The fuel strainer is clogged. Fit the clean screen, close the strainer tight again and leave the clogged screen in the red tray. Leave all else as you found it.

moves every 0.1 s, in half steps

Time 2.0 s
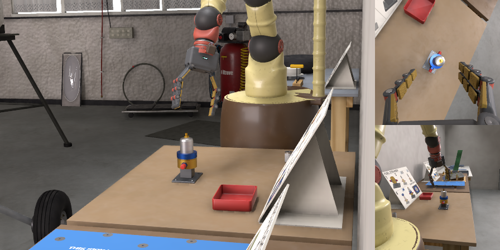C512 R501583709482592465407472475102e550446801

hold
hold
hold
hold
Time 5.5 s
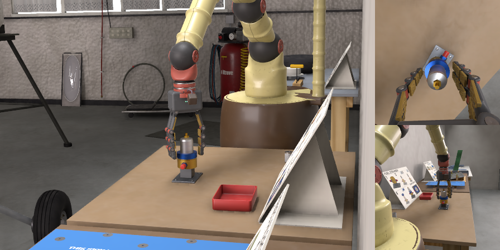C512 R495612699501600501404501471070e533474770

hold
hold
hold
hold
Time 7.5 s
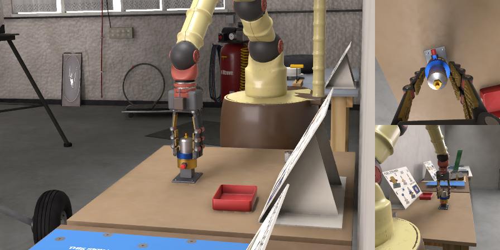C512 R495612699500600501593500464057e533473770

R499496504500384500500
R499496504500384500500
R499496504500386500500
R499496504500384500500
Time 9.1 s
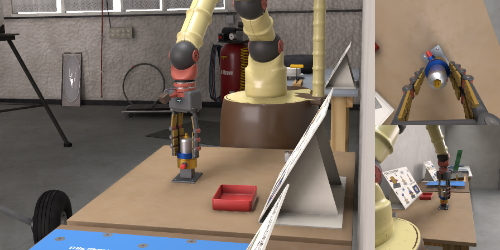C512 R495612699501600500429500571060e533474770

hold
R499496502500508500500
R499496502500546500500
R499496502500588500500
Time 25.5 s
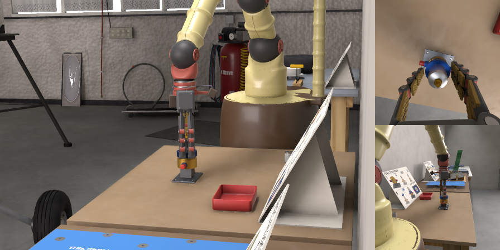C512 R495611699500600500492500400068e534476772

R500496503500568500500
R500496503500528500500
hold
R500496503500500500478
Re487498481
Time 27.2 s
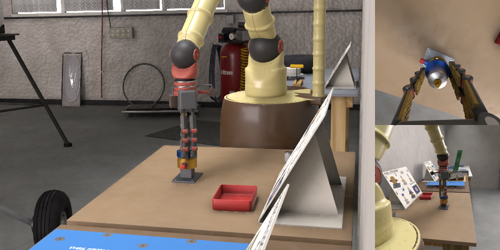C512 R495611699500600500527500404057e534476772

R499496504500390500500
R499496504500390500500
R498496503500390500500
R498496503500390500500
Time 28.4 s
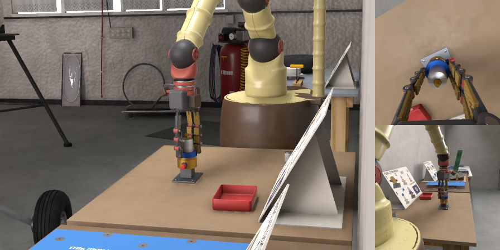C512 R495611699501600500555499584057e534476773

R499494504499388502500
R500494503499390502500
R500494503499390502500
R500494503499390502500
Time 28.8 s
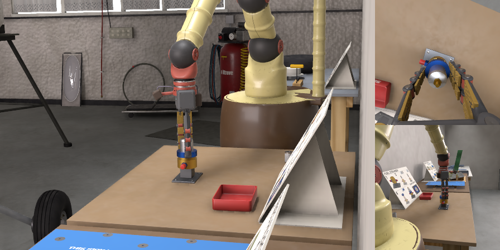C512 R495611699501600501481499598057e534476772

R499494504499388502500
R499494504499396502500
R500496503500432500500
R500496503500472500500
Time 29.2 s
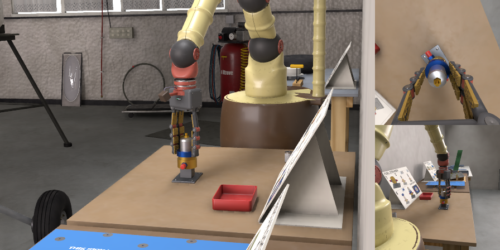C512 R495611699500600501430500571057e534476773

hold
hold
hold
R499496502500500500510
hold
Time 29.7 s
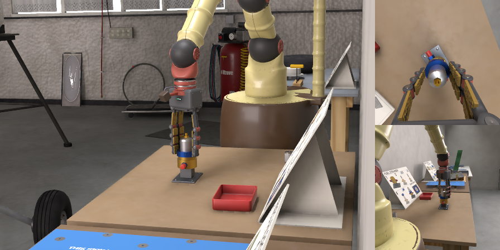C512 R495611699500600500430500571057e535476773

hold
hold
hold
hold
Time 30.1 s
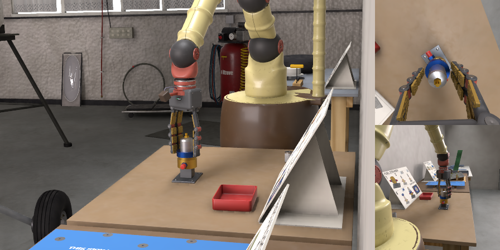C512 R495611699500600501430500571067e534476773

R499496504497500500500
R499492504494498505500
R499488504487496511500
R500482503482494514500
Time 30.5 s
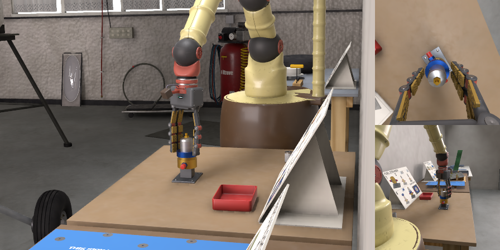C512 R495610699495600495428500570067e536474775

R502482504479494519500
R500480503477494523500
R500480503477494523500
R499480502476494520500
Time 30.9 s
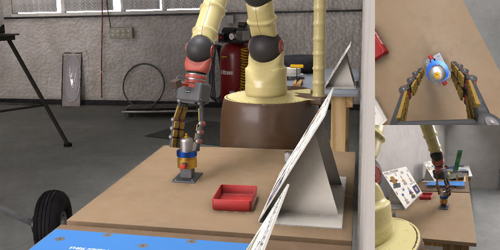C512 R495606699481596479425500566067e541467781

R499482502481494516500
R499486502486496512500
R500490503491498509500
hold
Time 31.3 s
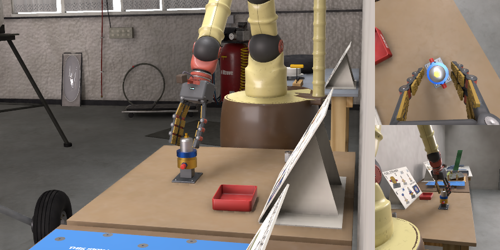C512 R495605699475592470423500564067e544465786

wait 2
R500496503500500500487
R499496504
R499498504
hold
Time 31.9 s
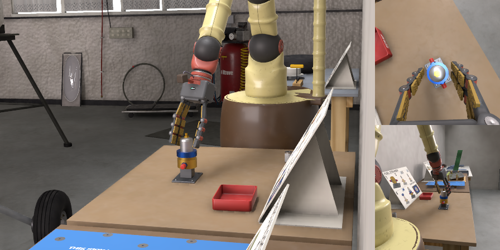C512 R495605699475592470424500564067e545465786

hold
hold
hold
hold
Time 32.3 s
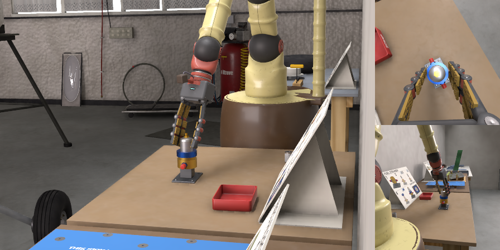C512 R495605699475592470424500564054e545465786

R500496503500500500460
R499496502500500500460
R499496502500500500460
R500496503500500500460
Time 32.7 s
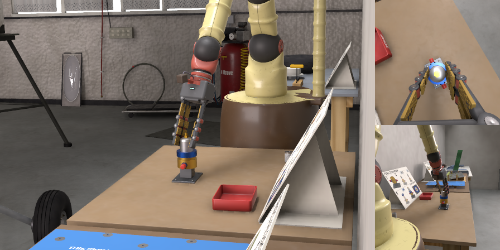C512 R495605699475592470423500564038e544465786

R500496503500500500490
R500496503498500499490
R499496504498500499490
hold
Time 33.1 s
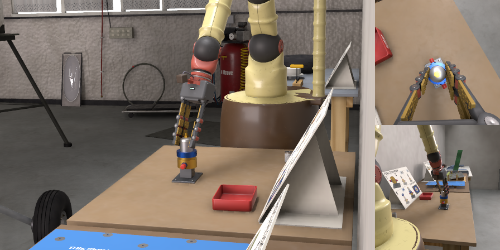C512 R495605699475592470424500564037e544464786

hold
hold
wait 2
R500484503
R500470503
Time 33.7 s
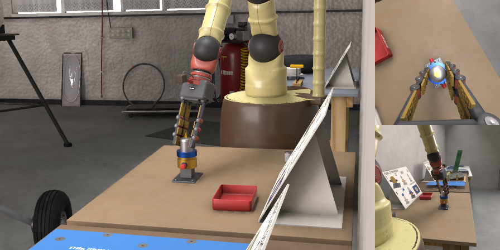C512 R495604699475592470424500564037e544464786

R500446503
R499432504
R490432510500502500500
R479448522500504500500
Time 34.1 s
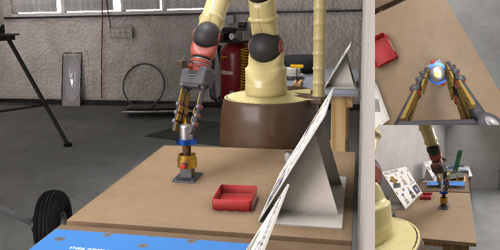C512 R494593700475592470424500565037e547459792

R458472541500510500500
R441490556500514500500
R429502569500518500500
R425506572502518501500
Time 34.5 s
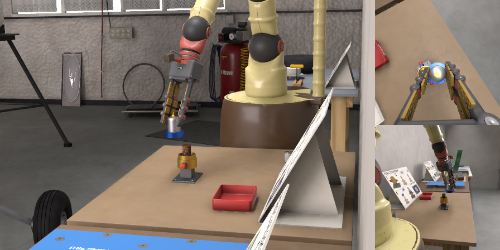C512 R484590709473592472429501571037e544457797

R434520566502516501500
R447540553502514501500
R466568534
R480586518500506500500
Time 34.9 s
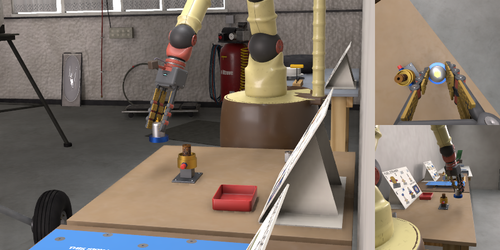C512 R474596719470592475436500577037e538460797

R493594507
R499590504499500502500
R503570502
R505548503
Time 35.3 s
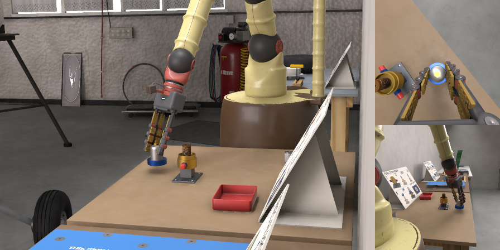C512 R472616721470592475437500578037e532469790

R503528502
R503520502
R500510500
hold
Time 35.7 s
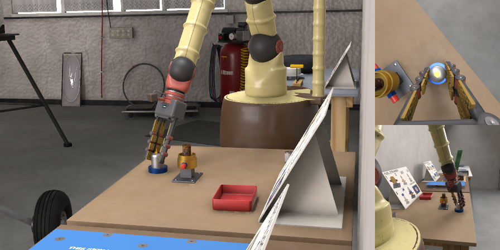C512 R472621721470592475437500578037e531473789

R500498503
hold
hold
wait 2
R503500502
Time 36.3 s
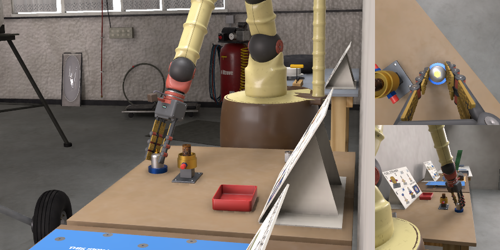C512 R472621721470592475437500578037e531473789

hold
hold
R500500503
hold
hold
R500500503500500500516
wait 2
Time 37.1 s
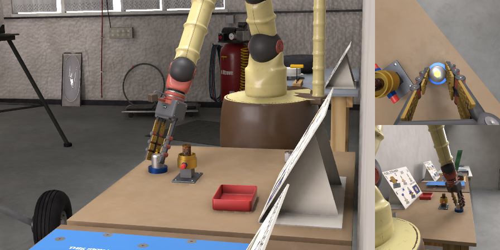C512 R472621720469592475437500577037e532473789

hold
hold
hold
hold
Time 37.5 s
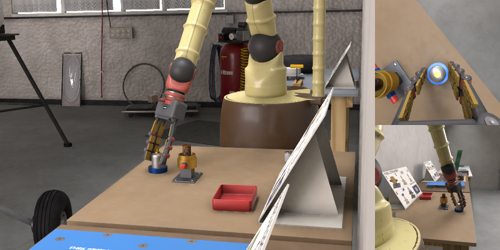C512 R472622720470592475437500577053e531473789

hold
R500486503
R500466503
R500436503
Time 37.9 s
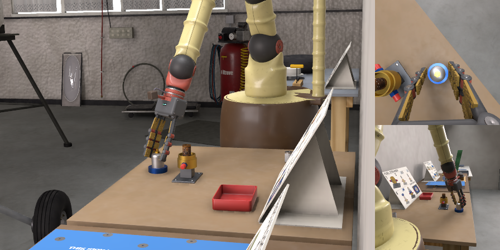C512 R472618720469592475437500577054e532472789

R500408503
R508400496
R520408485500496500500
R542436466500490500497
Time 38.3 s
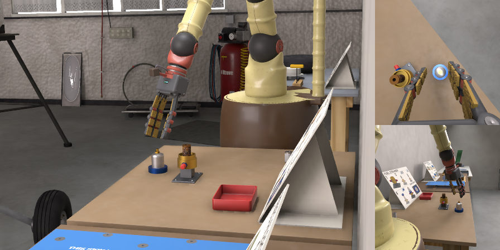C512 R475600719469592474436500576054e538461795

R559464444499484502500
R576488431498482503500
R581498428496480502495
R572496436494482501500
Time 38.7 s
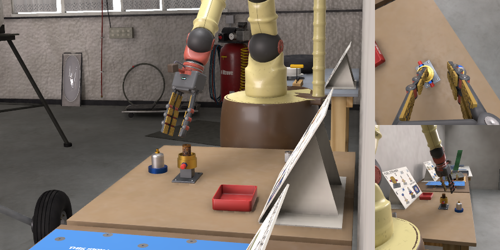C512 R489598705471591470427499568049e544460792

R555496453496486499500
R533498474497492500500
hold
hold
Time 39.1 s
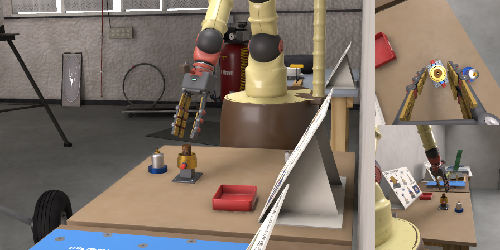C512 R495598699472590467423500564049e547461790

hold
hold
R500508503500500500493
R500520503500500500491
